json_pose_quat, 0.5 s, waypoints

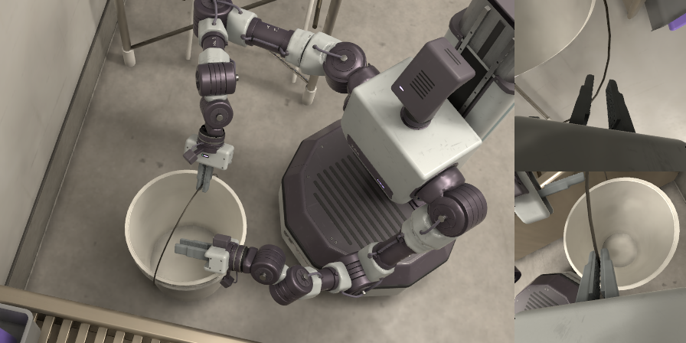R 483 -192 475, 44 44 -78, 59 -80 -11, 5. L 608 -103 485, 66 -73 -20, 60 34 73, 22. Camera 795 326 2056, -27 -29 -92, -83 55 7
{"right": {"position": [0.483, -0.192, 0.475], "rotation": [0.152, -0.901, -0.280, -0.294], "gripper": 0.005}, "left": {"position": [0.608, -0.103, 0.485], "rotation": [0.631, 0.574, 0.521, 0.000], "gripper": 0.022}}

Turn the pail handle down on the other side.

{"right": {"position": [0.483, -0.192, 0.476], "rotation": [0.152, -0.901, -0.280, -0.295], "gripper": 0.000}, "left": {"position": [0.590, -0.072, 0.457], "rotation": [0.581, 0.699, 0.403, 0.102]}}
